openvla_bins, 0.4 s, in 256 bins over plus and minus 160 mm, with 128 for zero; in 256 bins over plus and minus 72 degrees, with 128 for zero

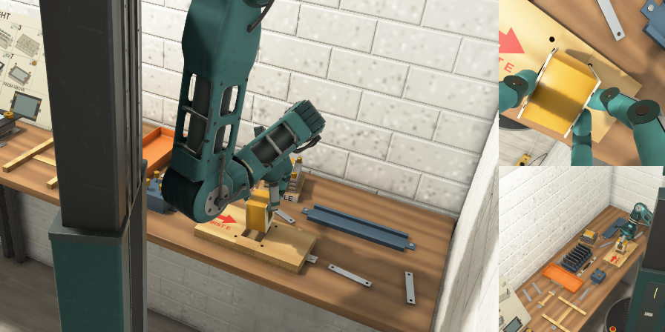R 45 74 1198, 6 73 68, 95 18 -27, 34, tips 0 -51 153, 11 6 154, -11 6 154. Base. Camera 794, 9 -85 -52

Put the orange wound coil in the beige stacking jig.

124 133 128 127 134 133 34 128 128 128 128 128 128 128 128 128 128 128 128
